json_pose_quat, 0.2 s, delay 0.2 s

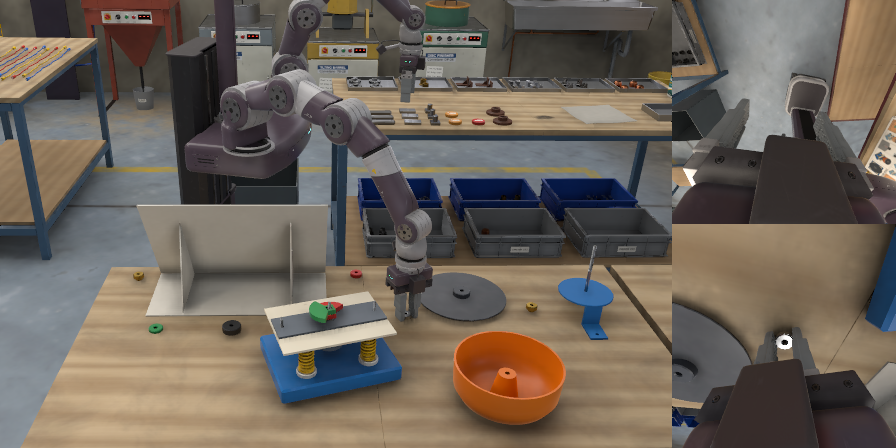R 507 -404 16, 0 0 -100, -80 -60 0, 25. L 400 301 333, 0 0 -100, 0 -100 0, 94. Base. Camera 625 -1752 914, -19 87 -45, 98 22 2
{"right": {"position": [0.507, -0.404, 0.016], "rotation": [0.001, 0.895, -0.445, -0.001], "gripper": 0.025}, "left": {"position": [0.400, 0.301, 0.333], "rotation": [0.000, -1.000, 0.000, 0.001], "gripper": 0.094}, "base": [0.000, 0.000, 0.000]}

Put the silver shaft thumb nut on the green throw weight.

{"right": {"position": [0.481, -0.391, 0.055], "gripper": 0.000}}
